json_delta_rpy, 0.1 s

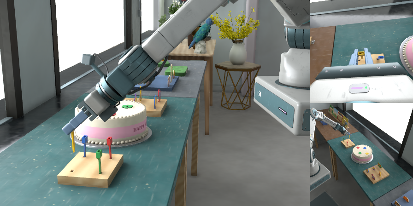R 725 239 125, 71 -16 -68, -24 -97 -1, 18. Camera 596 1168 429, -7 -96 -26, -100 7 0

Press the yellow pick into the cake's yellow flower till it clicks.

{"arm": {"position": {"x": -5.6, "y": -19.6, "z": 10.6}, "grip": 0.00}}
